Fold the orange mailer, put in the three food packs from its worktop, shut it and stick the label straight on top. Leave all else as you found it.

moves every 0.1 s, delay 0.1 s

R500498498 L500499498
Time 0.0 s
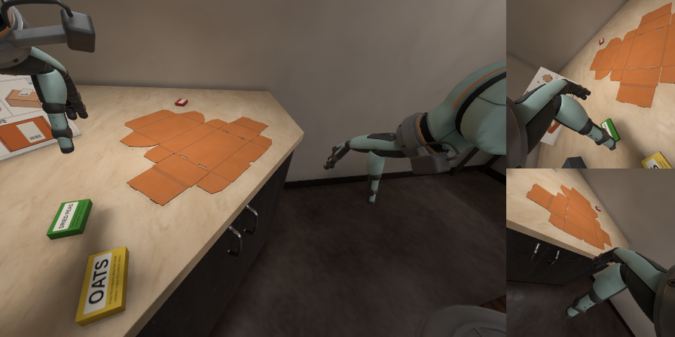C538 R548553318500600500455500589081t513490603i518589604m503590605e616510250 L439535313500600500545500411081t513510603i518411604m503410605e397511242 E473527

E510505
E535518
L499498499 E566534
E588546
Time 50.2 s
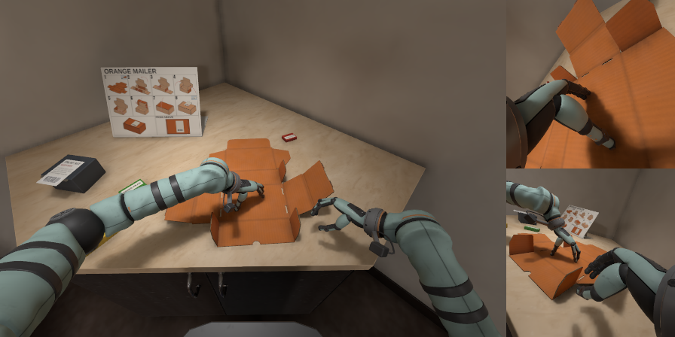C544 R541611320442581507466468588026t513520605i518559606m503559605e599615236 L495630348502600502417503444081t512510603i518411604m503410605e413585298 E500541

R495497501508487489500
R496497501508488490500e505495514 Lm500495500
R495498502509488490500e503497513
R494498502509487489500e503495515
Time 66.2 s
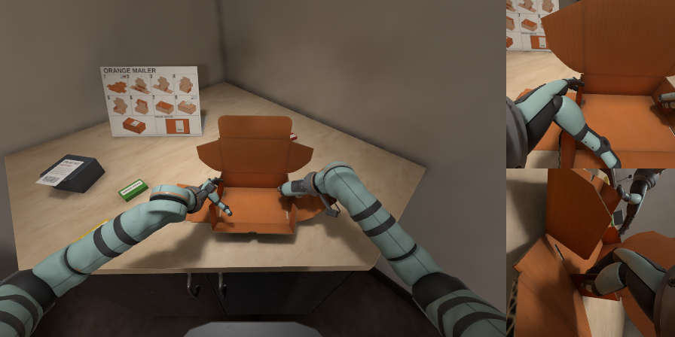C544 R526625351500588547400496506000t512533604i516542605m503544604e589607275 L479615340569571513533485407081t513531589i521391591m502388590e396599273 E500541

R501500499i502501500m500501500 Li493498497
R501496499t501498500i501502500m500502500 Li492497497m503506504
R501480500t501498500i500502500m500502500 Li492497496
R500464500t501494500i500507500m500506500 Li491496496m503507504
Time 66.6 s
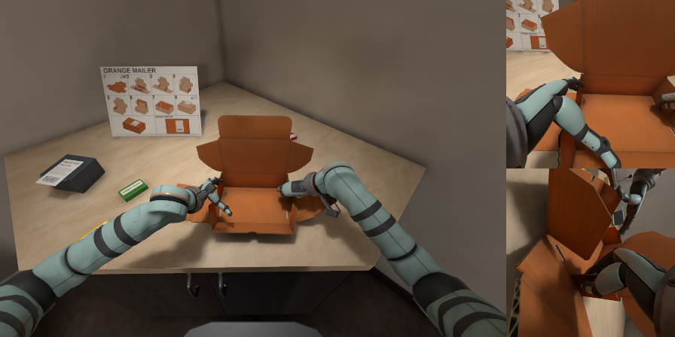C544 R526624351500588547400497506002t512531604i517545605m503546605e589607275 L479615340569571513533486407081t513531589i520392591m503388589e396600273 E500541

R499459499499501500500t500489500i500514499m500512500e505483516
R498462497498502501500t500485501i501518500m500516501e503485515 Li490496496m504508505
R496474495496505505500t500482501i501519500m500518501 Li490496495
R494487494493510509500t500481500i501518500m501518500
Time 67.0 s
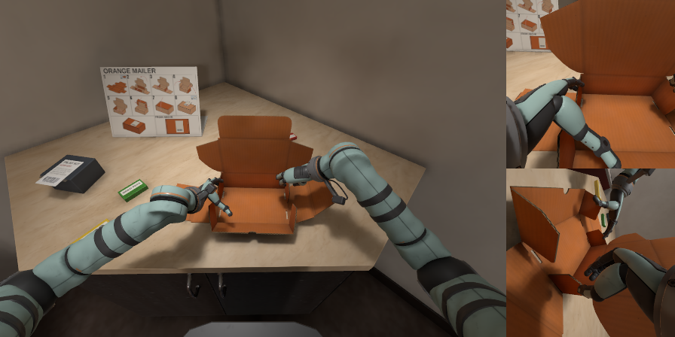C544 R526608350500589546400496508024t512520604i517557605m503557605e592600281 L479615340569572513533486407081t513531589i520391591m502388589e396600273 E500541

R493493493492512511500t500481500i500517500m501518500 Li489496495m505509506
R493495492492512511500t500481499i500517500m500518500 Li489495495
R493496492491512510500t500486499m500515500
R493496491491512510500i500508499 Li488495494m505510506
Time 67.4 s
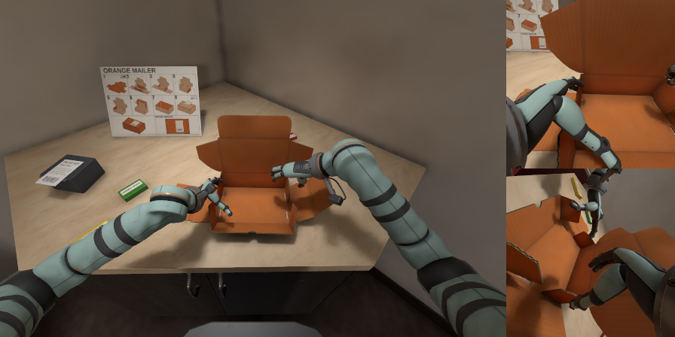C544 R522604347492594534406482528077t512494604i518584606m503583606e591601280 L479615340568572513533486407081t513531589i520391591m502387589e396600273 E500541

R492495491492512511500 Li488495494m506511506
R492496491492511511500 Li487494494
R493496492492511510500 Lm506511507
R493496492492512510500e491511491 Li487494493m506512507
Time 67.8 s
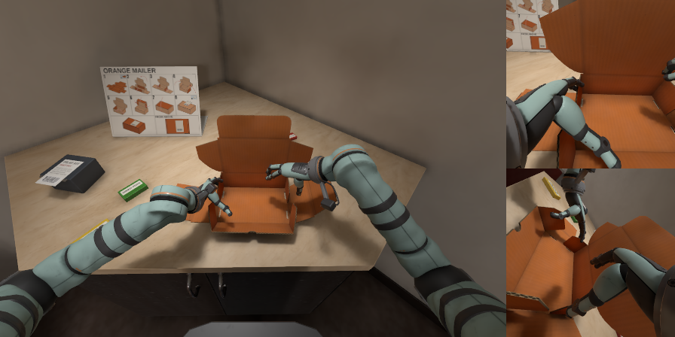C544 R519603342482595524416472547081t512490603i518587605m503589605e590605277 L479615340568572513533486407081t513531589i520391591m502387589e396600273 E500541

R493497491492512511500 Li486494493
R492498491492512511500 Li486494492m507513507
R491499491491512510500
R491498490491512510500 Lm508514507
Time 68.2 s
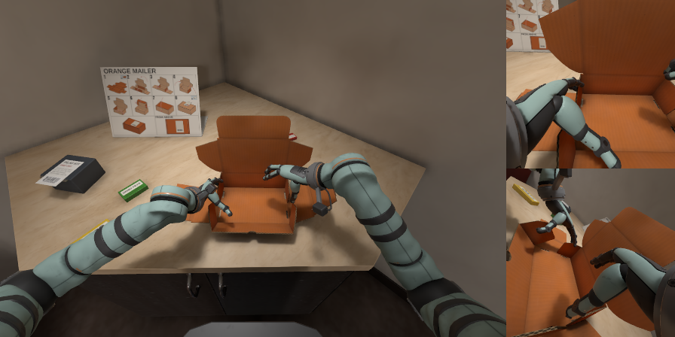C544 R515602339472594517430467563081t512490603i518587605m503589605e586609274 L479615341568572513533486407081t513531589i519391591m502387590e396600273 E500541

R490499490492512511500 Li485493491
R489500489492512511500 Lm508514507
R488501489492511510500 Lm508515508
R488502489492511510500 Lm509515508
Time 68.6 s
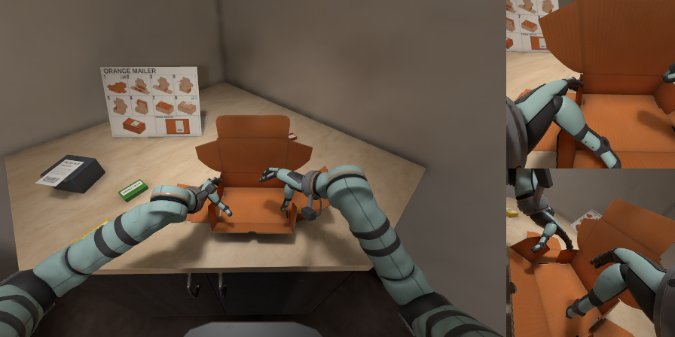C544 R511602335459590511449467579081t512490603i518587605m503589605e581614269 L479615341568572513533486407081t513531589i519391591m502387590e396600273 E500541

R489502489492512510500 Li484492491m509516508
R489503490491512510500 Li484492490
R488503490491512511500
R488503489492512511500e483510482 Li483492490m510517508
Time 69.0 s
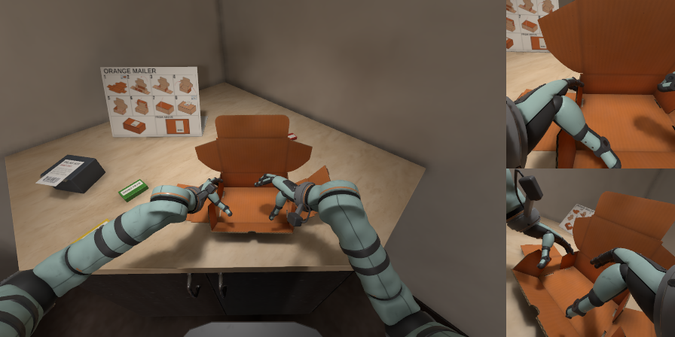C544 R505603330447584508469472591081t512490603i518587605m503589605e574619262 L479615341568572513533486407081t513531589i519391591m502387590e396600273 E500541

R489502488492512510500e490507486 Li483492489m510518508
R489502489492512510500e494505488
R490504491492512510500e495504488
R491507492492511510500e497503487 Li482492489m511519508
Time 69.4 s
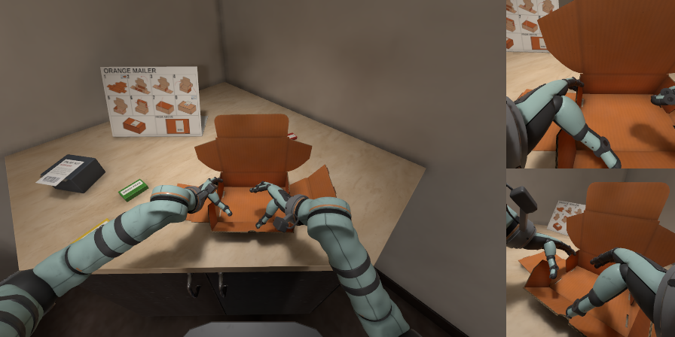C544 R499605325435576509491481598081t512490603i518587605m503589605e568623255 L479615341568572513533486407081t513531589i519391591m502387590e396600273 E500541

R491518493495506506500e505502487 Li482491488
R490529496499502502500e508502487 L502502499498501498500m511520508
R493528503502500500500 Li481491488
R496521509503500500500 Lm511521508
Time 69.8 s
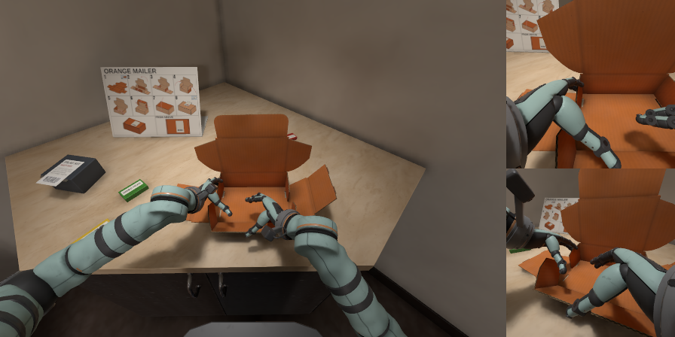C544 R494614323430570511503487599081t512490603i518587605m503589605e570624249 L479615341568572514533487406081t513531589i519391591m502387590e396600273 E500541

R498506516505500500500 Li481491487m512521508
R500491521507500500500
R501485523509500500500 Lm512522509
R501485522509500500500t501501501 Li480491487
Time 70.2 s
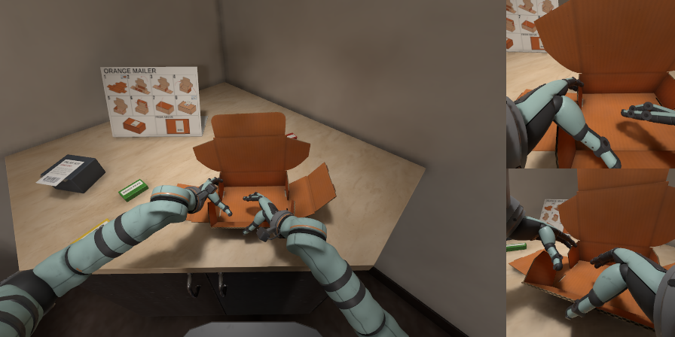C544 R493616330430569516503480598081t512489603i518587605m503589605e570624252 L479615341568572513533487406081t513531589i519391590m502388590e396600273 E500541

R501488521507500499500 Lm512523509
R501492518505500500500t500503501
R501495511
Rt499505502 L501502499i479491486m513524509
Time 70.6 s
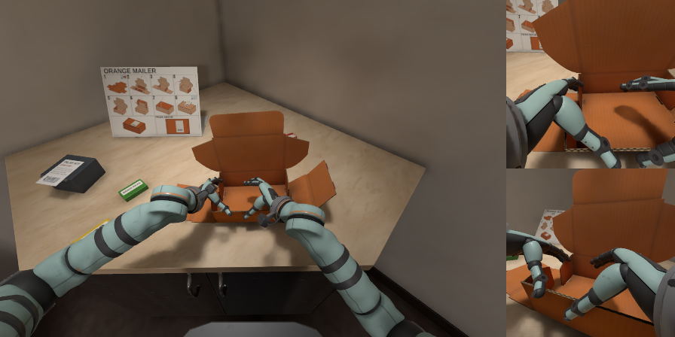C544 R494611339430568523502470595081t514486602i518587605m503589605e571621259 L479615341568572513533487406081t513531589i519390590m502388590e396600273 E500541

Rt499505502
Rt499506502 Lm513525509
hold
Rt499506502
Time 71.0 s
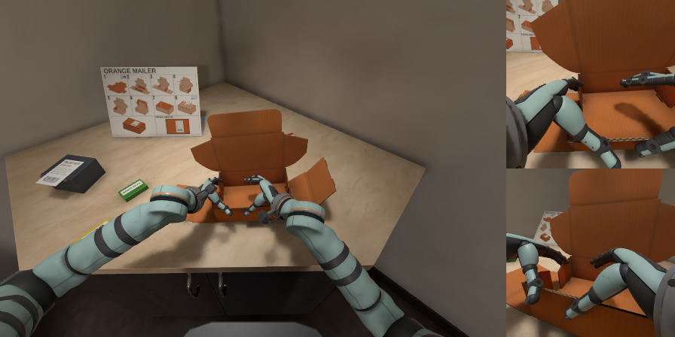C544 R494611340429567523502470595081t513488603i518587605m503589605e571621259 L478615341568572513532487406081t513531589i519390590m502388590e396600273 E500541

Li478491486m513526509
hold
Rt500506501 Lm514527509
Li478492485
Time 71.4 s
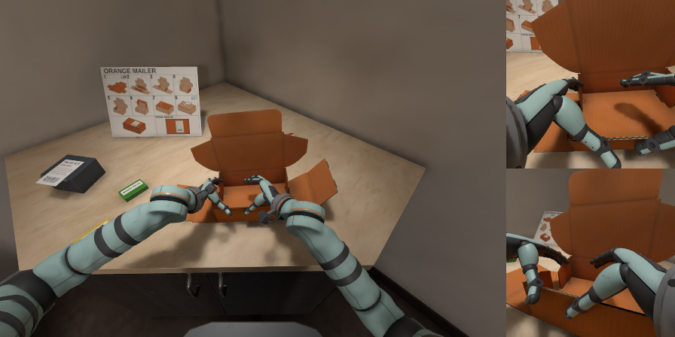C544 R494611340429567523502470595081t513489603i518587605m503589605e571621259 L478615341568572513532487406081t513531589i519390590m502387590e396600273 E500541

R499501500 Lm514528509
R500506500 Li477492485
R500509500t499503501
R500506500 Lm514528509
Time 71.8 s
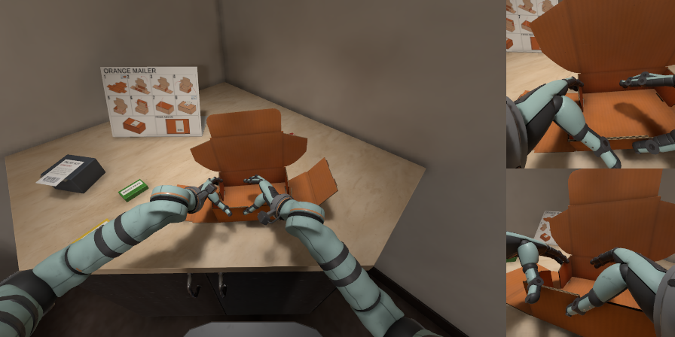C544 R494612340430567523502470595081t514492603i518587605m503589605e571621259 L478615341568572513532487406081t513531589i519391590m502388590e396600273 E500541

Rt498502500 Li476491485m514529509
hold
Rt499503500
Rt499503500 Li475491484m514530509
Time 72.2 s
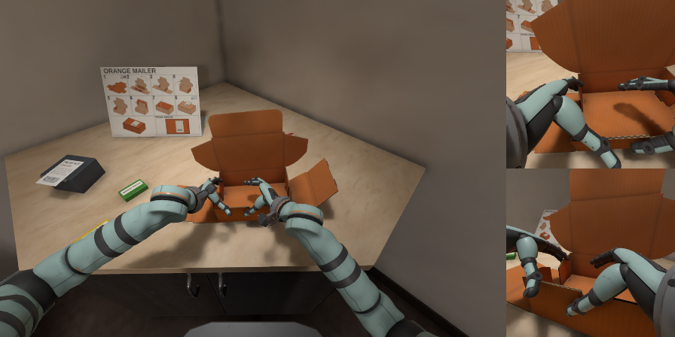C544 R494614340430567523502470595081t513491603i518587605m503589605e571621258 L479615341568572513532487406081t513531589i520391590m503388590e396599273 E500541

hold
Li475490484
hold
Lm514531509
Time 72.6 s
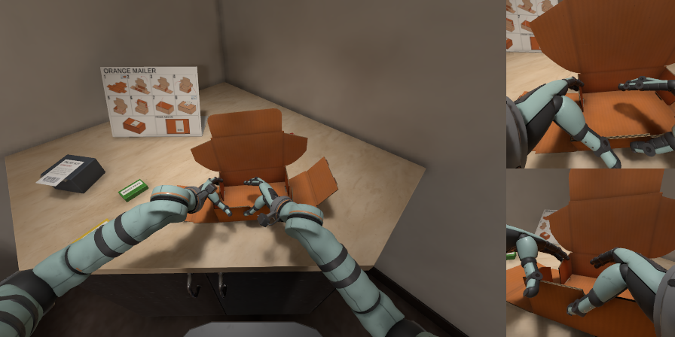C544 R494614340430567523502470595081t513493603i518587605m503589605e571621258 L479615341568572513532487406081t513531589i520391590m503388590e396599273 E500541

hold
Li475490483
L501502499499500499500
Rt500502500 L501504499503500500500m513532509
L501506499508500501500i475490482m513532508
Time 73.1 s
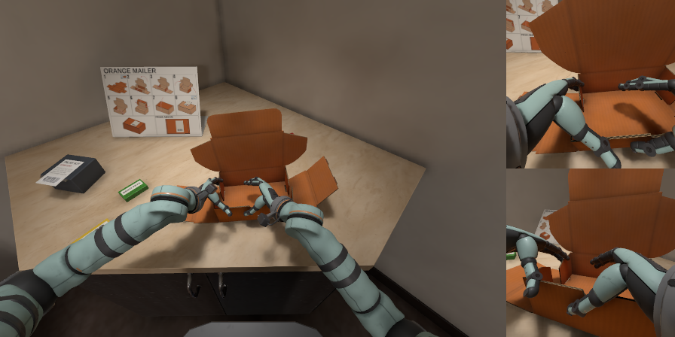C544 R494614340430567523502470595081t513493603i518587605m503589605e571621258 L478615341568572514533487406081t513531589i520391591m503388590e396600273 E500541

Rt500501500 L501507500510500502500
L502507500510501502500
R500499499501500500500 L502505500506501501500t498500500i475487481m514529507
Rt500498501 Li475486480
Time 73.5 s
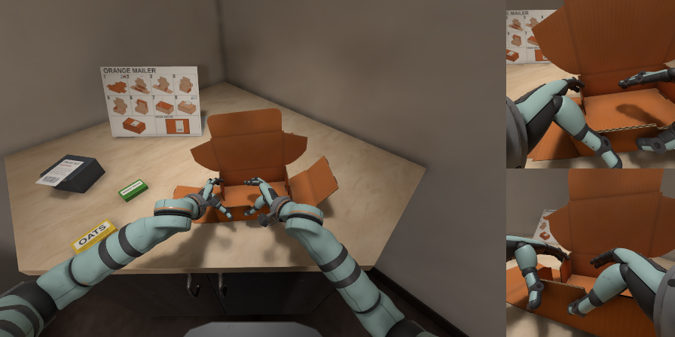C544 R494614340430567523502470595081t513493603i518587605m503589605e571621258 L479618341564573524532503405081t515531589i520393592m503392592e397603269 E500541

Rt500497501 Lt497500500i475486479m514527507
Rt500497500 Li475486478
Lm515526507
R503497498499500500500 Lt498500500i475485477
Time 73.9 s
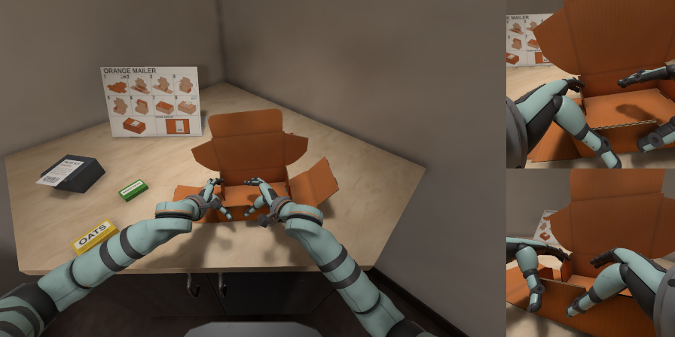C544 R494614340430567524502469595081t512490603i518587605m503589605e571622258 L479618342564573525532504405081t513531589i520393592m503392592e397604269 E500541

R509492495498499500500 L501500500m515525507
R515488493497497500500 L501499500i475485476
R517486491496496500500 Lt498500500i475484476m516524507
R515487492497497500500 Li475484476
